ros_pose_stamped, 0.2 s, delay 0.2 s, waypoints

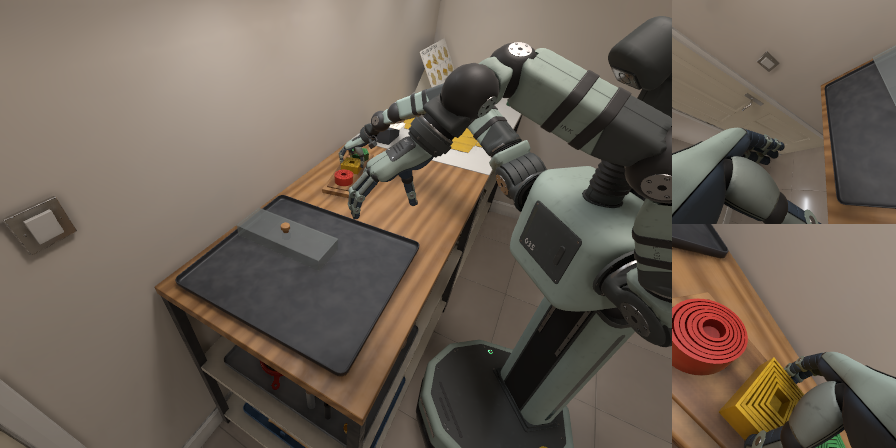R 432 -670 903, 0 2 -100, 87 -48 0, 65, tips 13 1 104, 20 78 105, 5 78 105, -8 36 47. L 519 40 1224, 0 0 -100, -100 0 0, 81, tips 13 10 103, 18 -89 104, 3 -89 105, -11 -90 102. Base. Camera 662 479 1547, -11 -77 -63, -99 15 0
right_pose: {position: {x: 0.4321, y: -0.6703, z: 0.9031}, orientation: {x: -0.862, y: -0.508, z: -0.006, w: 0.006}}
right_gripper: {position: 0.0646}
right_thumb: {thumb_x: 0.0128, thumb_y: 0.0007, thumb_z: 0.1043}
right_index: {index_x: 0.0199, index_y: 0.0779, index_z: 0.1054}
right_middle: {middle_x: 0.0049, middle_y: 0.0777, middle_z: 0.1050}
right_ring: {ring_x: -0.0082, ring_y: 0.0365, ring_z: 0.0466}
left_pose: {position: {x: 0.5193, y: 0.0401, z: 1.2239}, orientation: {x: -0.707, y: 0.707, z: 0.001, w: 0.000}}
left_gripper: {position: 0.0806}
left_thumb: {thumb_x: 0.0126, thumb_y: 0.0103, thumb_z: 0.1033}
left_index: {index_x: 0.0177, index_y: -0.0890, index_z: 0.1043}
left_middle: {middle_x: 0.0033, middle_y: -0.0895, middle_z: 0.1053}
left_ring: {ring_x: -0.0106, ring_y: -0.0901, ring_z: 0.1021}
base: {forward: 0.0000, left: 0.0000, turn_left: 0.000}

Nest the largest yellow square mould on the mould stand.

right_pose: {position: {x: 0.4327, y: -0.6705, z: 0.9021}, orientation: {x: -0.862, y: -0.507, z: -0.006, w: 0.005}}
right_gripper: {position: 0.0678}
right_thumb: {thumb_x: 0.0127, thumb_y: -0.0005, thumb_z: 0.1043}
right_index: {index_x: 0.0199, index_y: 0.0793, index_z: 0.1055}
right_middle: {middle_x: 0.0049, middle_y: 0.0790, middle_z: 0.1050}
right_ring: {ring_x: -0.0082, ring_y: 0.0351, ring_z: 0.0470}
left_pose: {position: {x: 0.5194, y: 0.0399, z: 1.2238}, orientation: {x: -0.707, y: 0.707, z: 0.001, w: 0.000}}
base: {forward: -0.0002, left: -0.0001, turn_left: 0.000}
